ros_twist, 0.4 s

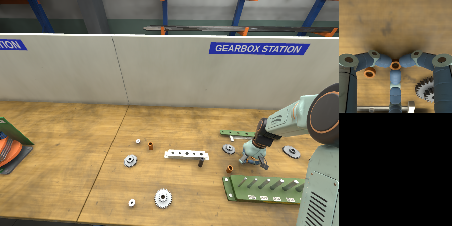R 431 -162 -1, -1 0 -100, 50 87 0, 15, tips 0 -16 133, 13 8 133, -13 8 133. Base. Camera 57 215 646, 75 4 -66, 6 -100 0

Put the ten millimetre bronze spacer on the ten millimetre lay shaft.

twist: {linear: {x: -0.010, y: 0.005, z: 0.048}, angular: {x: 0.00, y: 0.00, z: 0.00}}
gripper: {position: 0.000}
thumb: {thumb_x: 0.000, thumb_y: 0.004, thumb_z: -0.002}
index: {index_x: -0.005, index_y: -0.003, index_z: -0.003}
middle: {middle_x: 0.004, middle_y: -0.003, middle_z: -0.003}
cmd_vel: {linear: {x: 0.000, y: 0.000}, angular: {z: 0.000}}
